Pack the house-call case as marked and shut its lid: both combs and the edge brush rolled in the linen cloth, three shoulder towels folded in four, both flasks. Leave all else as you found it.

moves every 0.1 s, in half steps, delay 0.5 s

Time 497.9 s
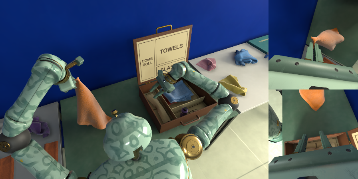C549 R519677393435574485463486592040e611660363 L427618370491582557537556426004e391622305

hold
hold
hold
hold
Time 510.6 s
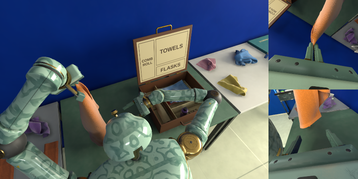C549 R479693369413538468463491592080e599668376 L435608356491578562416527453004e394615298

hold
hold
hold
L500496500499502504500
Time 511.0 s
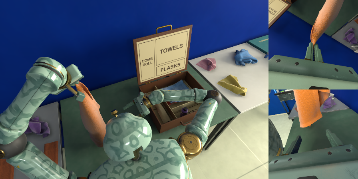C549 R479693369413538468463491592080e599668376 L435608356491578562416527453004e394615298

L500490500499506506500
L502484498501508508500e507492493
L502482498501510508500e510488489
L500480498498512510500e511488494
L500480498498512510500e511490496
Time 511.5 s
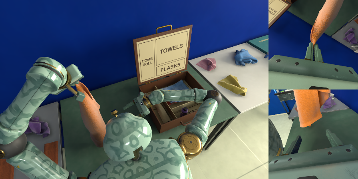C549 R479693369413538468463491592080e599668376 L435608356491578562416527453004e394615298

L500484498501510508500e509492495
L500488498501508506500e507494495
hold
hold
